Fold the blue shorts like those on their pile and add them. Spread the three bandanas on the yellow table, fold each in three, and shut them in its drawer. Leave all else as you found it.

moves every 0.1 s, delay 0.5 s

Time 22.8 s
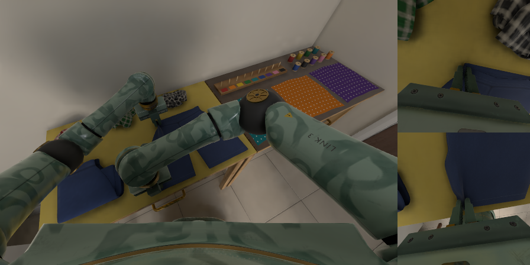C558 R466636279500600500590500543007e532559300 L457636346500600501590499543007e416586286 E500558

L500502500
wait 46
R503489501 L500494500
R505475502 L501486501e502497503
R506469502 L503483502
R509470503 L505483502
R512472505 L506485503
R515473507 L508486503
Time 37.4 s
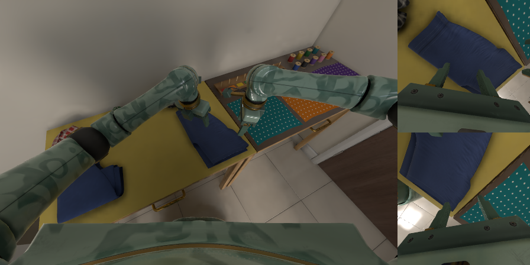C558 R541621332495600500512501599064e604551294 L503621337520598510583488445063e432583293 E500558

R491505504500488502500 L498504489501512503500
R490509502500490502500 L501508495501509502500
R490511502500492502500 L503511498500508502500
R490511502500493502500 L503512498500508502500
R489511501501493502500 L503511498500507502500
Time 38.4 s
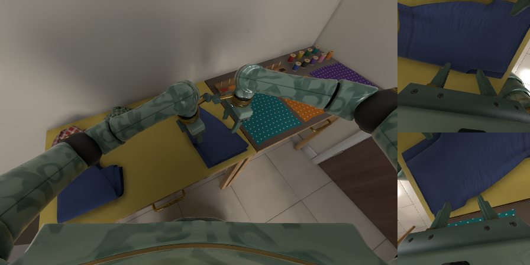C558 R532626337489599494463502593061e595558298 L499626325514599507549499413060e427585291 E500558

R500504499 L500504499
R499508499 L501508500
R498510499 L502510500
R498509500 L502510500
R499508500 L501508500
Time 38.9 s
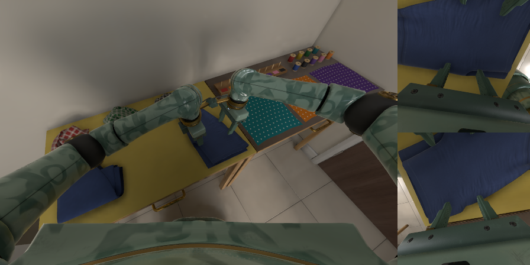C558 R529629337487599493456501590061e593560298 L500629325512599506543500410060e429586290 E500558

R500506500 L500506500500500500497
R500505500 L500505500500500500509
R500504499500500500497 L500505499
R500502499500500500508 L500503499
hold
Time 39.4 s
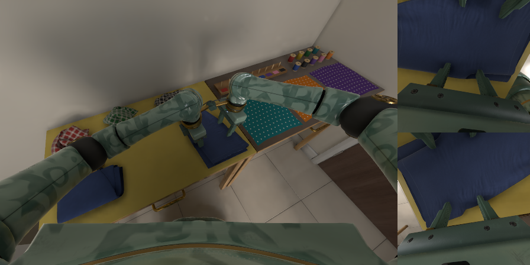C558 R528633337488599493456501590061e591562298 L501633325512599506543500410060e430588289 E500558

hold
hold
hold
hold
R500502500500500500496 L500502499500500500495
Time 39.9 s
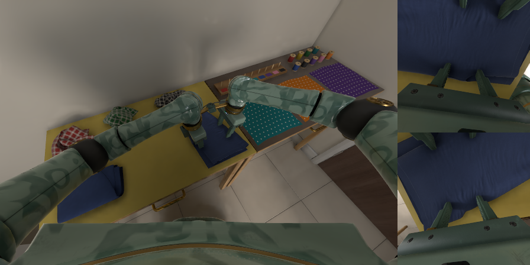C558 R528635337487599493456501590059e591564298 L501635325512599506543500410059e430589288 E500558

R500503500500500500490 L500502499500500500490
hold
hold
R500503499501500500497 L499502500499500499496
hold
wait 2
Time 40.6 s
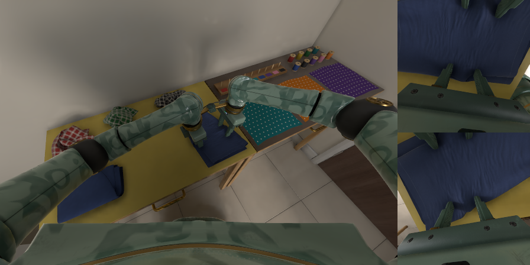C558 R528635338488599493456501590049e590564298 L501635325512599507543501410049e430589288 E500558

R500503500500500500494 L500502500500500500495
hold
hold
hold
R500503500500500501496 L500501499499500500496
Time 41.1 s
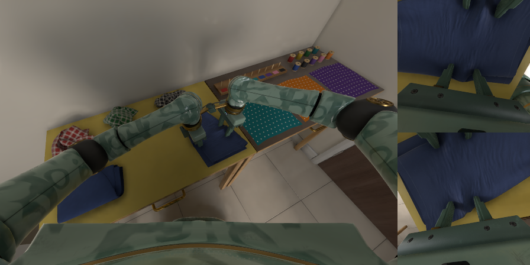C558 R528635337488599494456500590047e591564298 L501635325513599506543500410046e430589288 E500558

hold
hold
hold
R500503500500500500495 L500502500500500500495
hold
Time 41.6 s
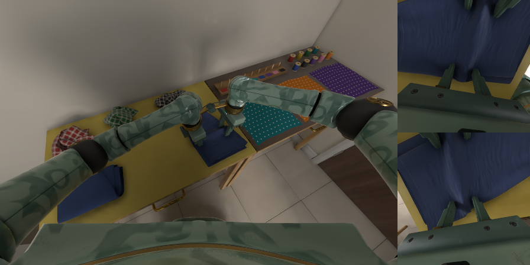C558 R528635337488599493456501590037e590564298 L501635325513599507543501410037e430589288 E500558

hold
hold
R500503499501500500495 L500502499499500500495
hold
hold
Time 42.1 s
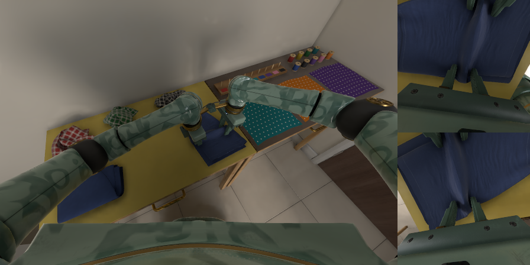C558 R528635338487599493457501590033e591564298 L501635325512599507543501410032e430589288 E500558

hold
R500503500500500500495 L500502500500500500496
hold
hold
hold
R500503499500500500495 L500502499499500500494
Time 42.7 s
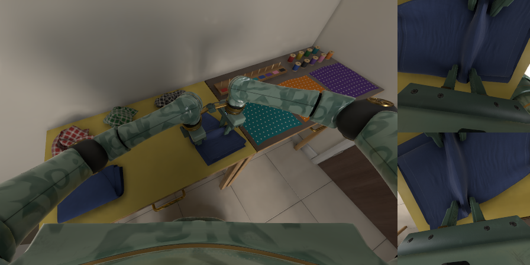C558 R528635337487599494457500590028e591564298 L501635325512599507543501410028e430589288 E500558

hold
L500502500
hold
R501503500500500500495 L500502500500500500496
hold
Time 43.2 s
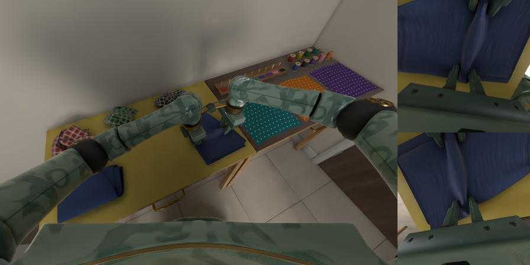C558 R528635338487599494457500590024e591564298 L501635325512599507543501410024e430589288 E500558

hold
hold
hold
R500500500 L500500500
hold
hold
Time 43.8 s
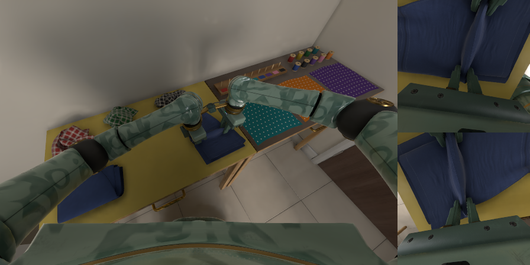C558 R528635338487599494456500590016e591564298 L501635325512599507543501409016e430589288 E500558

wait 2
R500501500500500500494 L500501500500500500492
L500500500500500500492
L500500500500500500495
hold
R501501499500500500495 L499501500500500500494
R501501499500500500495 L499501500500500500494
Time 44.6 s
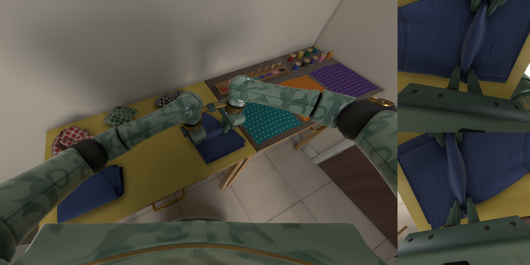C558 R528635337487599494457500590015e591564298 L501635325512599506543501409016e430588288 E500558

hold
L499501500500500500495
L499501500500500500495
hold
hold
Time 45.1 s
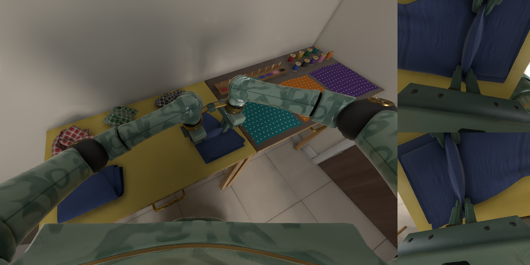C558 R528635338487599494456500590007e591564298 L501635325512599506542500409009e430588288 E500558

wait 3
R501495500 L500494500
R501488500 L500488500
R501484500 L499484500
R501483499 L500483499
R501483500 L500483499
R500483500 L500484499
R500484500 L499484499500499500500
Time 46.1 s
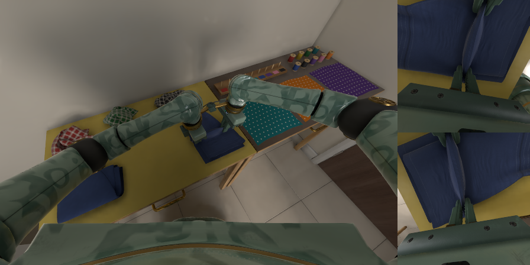C558 R528633337487599494456500590007e591563298 L501633325513599506542500409008e430588288 E500558

R501485500500501500500 L499485499
R501490499 L500490500
hold
hold
hold
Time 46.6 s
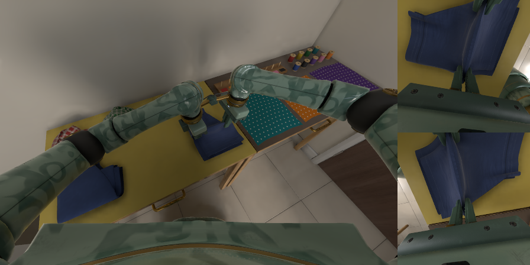C558 R528625337487599494456500590007e593559299 L501625325513599506542500409008e429584292 E500558

R500499500 L499500499
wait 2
R499490500 L499490500500501500500
R498480500500501500500 L497480501500502500500
R498476500500502500500 L496475502500502500500
R498476500500502500500 L497476502500502500500
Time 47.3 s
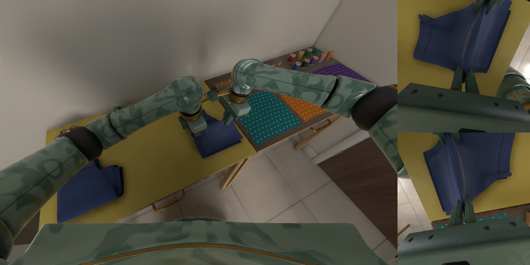C558 R528622337487599494457500590007e594557299 L501621325513599506543500410008e429582293 E500558

R498476500500502500500 L497476502500502501500e499486508
R498476500500502500500 L497476502
R498477500500502500500 L497476501500502500500
R498476500500502499500 L496476501
R497476500500502499500 L496476502499502500500
